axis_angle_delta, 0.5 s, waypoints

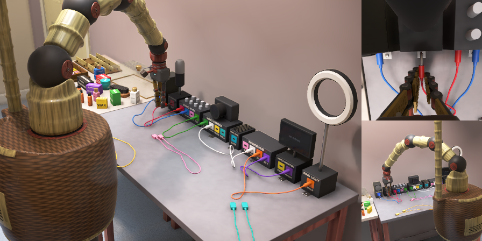R 685 354 854, 5 0 -100, -4 -100 0, 11. Base. Camera -467 -1245 1697, 56 71 -43, 78 -62 0

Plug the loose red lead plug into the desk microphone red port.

position: 1.2 -0.2 0.0; gripper: 0.0
base: 0.0 0.0 0.0
